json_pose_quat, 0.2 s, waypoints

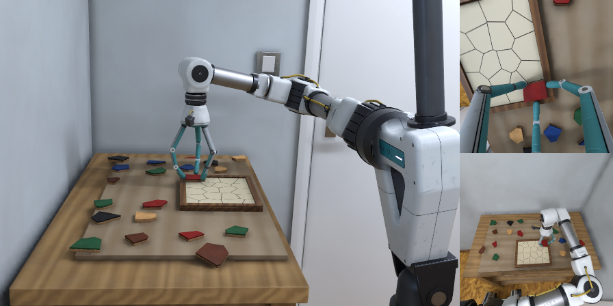R 476 -472 45, 0 0 -100, 73 -69 0, 51, tips 0 -32 199, 28 16 199, -28 16 200. Base. Camera 546 936 476, -12 -96 -25, -99 11 4
{"arm": {"position": [0.476, -0.472, 0.045], "rotation": [0.000, -0.918, -0.396, 0.002], "gripper": 0.051, "thumb": [0.000, -0.032, 0.199], "index": [0.028, 0.016, 0.199], "middle": [-0.028, 0.016, 0.200]}, "base": [0.000, 0.000, 0.000]}

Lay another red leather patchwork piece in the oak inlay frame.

{"arm": {"position": [0.476, -0.483, 0.069], "rotation": [0.001, -0.928, -0.372, 0.002], "gripper": 0.042, "thumb": [0.000, -0.027, 0.199], "index": [0.024, 0.014, 0.199], "middle": [-0.024, 0.013, 0.200]}}
